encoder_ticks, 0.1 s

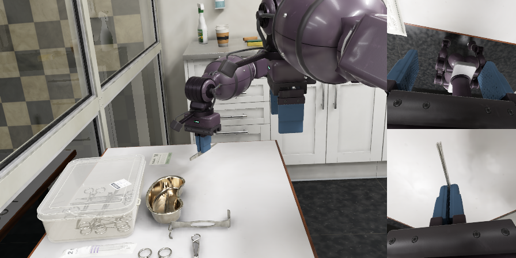R joints 110 70 -68 97 -94 87 -5, 772 -216 69, 1 0 -100, 85 -53 1, 2. L joints 140 85 -71 126 115 -98 74, 594 195 286, 0 0 -100, 0 -100 0, 94. Torso joints 61. Camera 692 864 505, 9 -94 -33, -99 -7 -8
3296,2839,1277,3156,982,3036,1995,2,3642,3019,1235,3480,3354,938,2892,94,61

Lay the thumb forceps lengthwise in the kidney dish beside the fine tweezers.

3351,2769,1268,3110,966,3058,1935,0,3644,3019,1236,3478,3354,936,2891,94,59
